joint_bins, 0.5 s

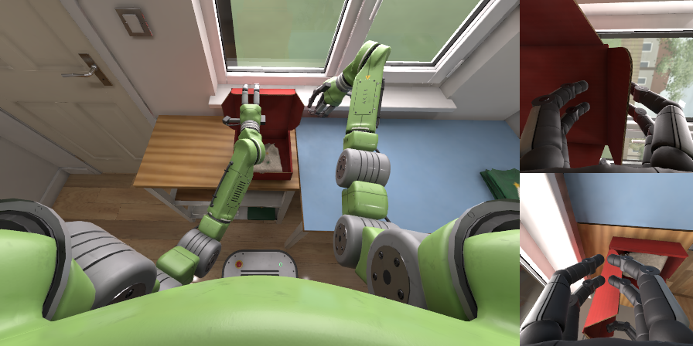R joints 11 24 52 38 158 128 -50, 668 -214 237, 25 34 -91, -97 3 -26, 4, tips 18 -10 147, 18 10 146, -18 10 146, -18 -10 146. L joints -27 -10 34 89 120 43 31, 660 30 303, 100 0 -5, 5 -3 100, 53, tips 19 34 146, 18 -34 146, -18 -34 147, -18 35 147. Torso joints 707. Base. Head 0 62. Camera 98 -1 775, 47 0 -88, 0 -100 0

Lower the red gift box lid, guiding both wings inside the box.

128 128 128 128 128 128 128 8 128 128 128 128 128 128 128 128 128 128 128 128 128 127 137 128 140 140 110 108 128 128 128 128 128 128 128 128 128 128 128 128 128 128 128 128 128 128
